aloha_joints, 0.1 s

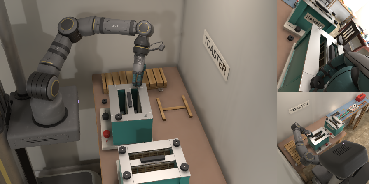R joints 115 -61 89 87 24 95 93, 442 -2 169, 0 0 -100, -49 -87 0, 21, tips 14 22 104, 18 57 106, 3 55 105. Torso joints 530. Base. Camera 256 -1022 1009, 13 75 -65, 99 -17 0
[2.005, -1.066, 1.545, 1.526, 0.418, 1.666, 1.624, 0.26, 0.014, 0.022, 0.104, 0.018, 0.057, 0.106, 0.003, 0.055, 0.105, 0.530, 0.000, 0.000, 0.000]

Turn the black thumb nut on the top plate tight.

[1.896, -1.021, 1.521, 1.636, 0.377, 1.506, 1.471, 0.29, 0.014, 0.021, 0.104, 0.017, 0.059, 0.106, 0.003, 0.057, 0.105, 0.530, 0.000, 0.000, 0.000]
